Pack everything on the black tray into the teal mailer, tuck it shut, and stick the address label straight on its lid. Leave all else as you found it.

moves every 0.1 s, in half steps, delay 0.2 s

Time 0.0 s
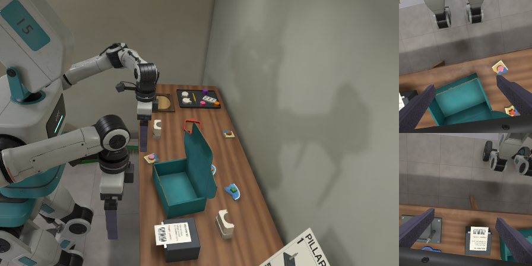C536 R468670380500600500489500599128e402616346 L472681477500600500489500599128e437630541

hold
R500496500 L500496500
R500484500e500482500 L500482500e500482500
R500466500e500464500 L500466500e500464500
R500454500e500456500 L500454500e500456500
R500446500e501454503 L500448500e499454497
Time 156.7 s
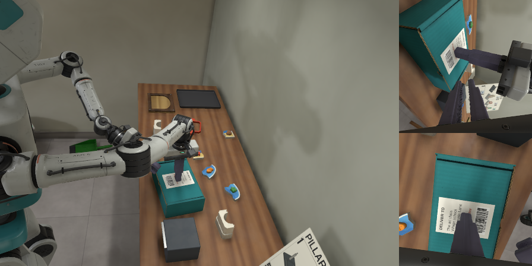C536 R507721468503600501406503466000e476638400 L488704461584538461547413516013e388645539

R500502500500500500540
R500502500500500500540
R500502500500500500540
R498502499500500500520
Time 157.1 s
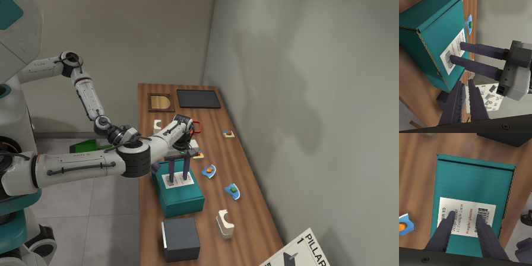C536 R508721468503600501406503466055e476638400 L488704461584538461547413516013e388645539

R498502499
hold
R500506500
R500510500
hold
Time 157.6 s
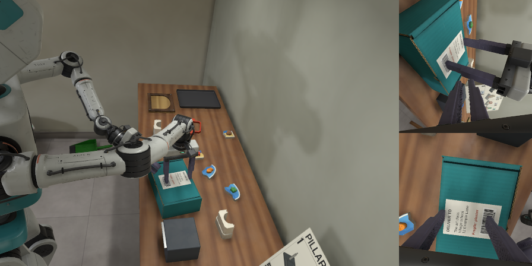C536 R507721468503600501406503466085e476638400 L488704461584538461547413516013e388645539

hold
hold
R500490500 L496486509499500502540
R501468498500500500540 L489470519499500502540
R506434492500500500540 L482456529500500500540
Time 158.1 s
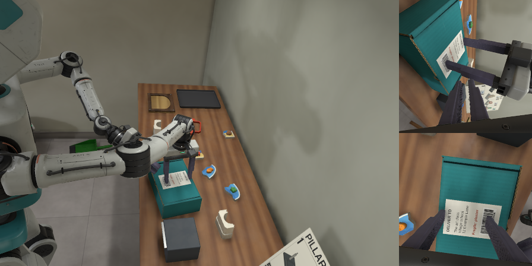C536 R507721468503600501406503466085e476638401 L488704461584538461547413516013e388645539

R513416482500500500540 L477450534501500498540
R520414472500500500540e502454472 L482458529500500500540
R523422466500500500535e501456470 L488470521500500500540
R518440471 L495484511500500500540
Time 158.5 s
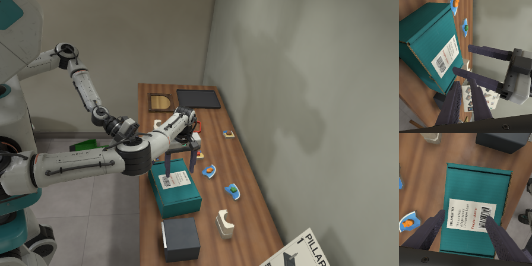C536 R509707465503600501406503466104e476630396 L483694468584538462547413517041e381635544

R511460481 L498496504500500500540
R507480490 L502502501500500500540
R502494496 L502502501500500500540
L501500498500500500535
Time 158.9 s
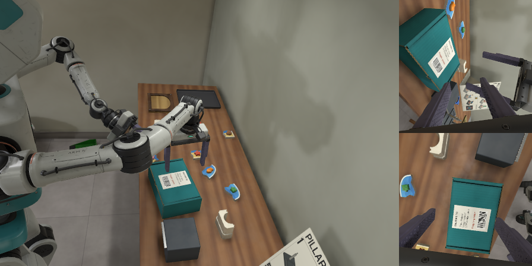C536 R513695460503600501406503466128e476626392 L482692470584538461547413517083e379633545

hold
hold
hold
hold
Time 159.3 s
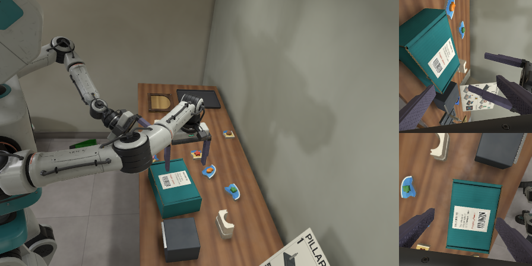C536 R513695460503600501406503466128e476626392 L483692470584538461547413517128e379633545

hold
hold
hold
hold
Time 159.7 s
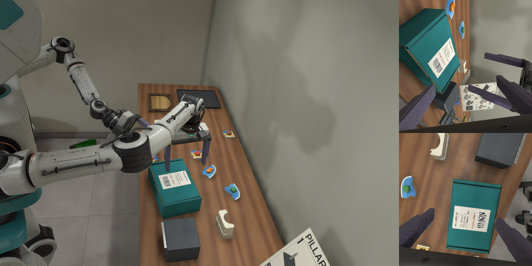C536 R513695460503600501406503466128e476626392 L483692470584538461547413517128e379633545

hold
hold
hold
hold
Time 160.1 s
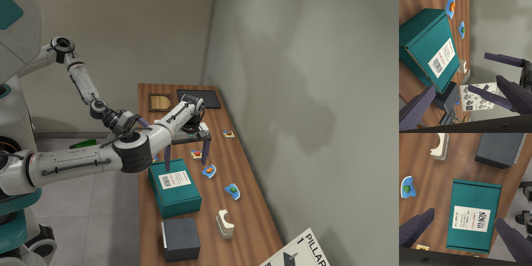C536 R513695460503600501406503466128e476626392 L483692470584538461547413517128e379633545

done
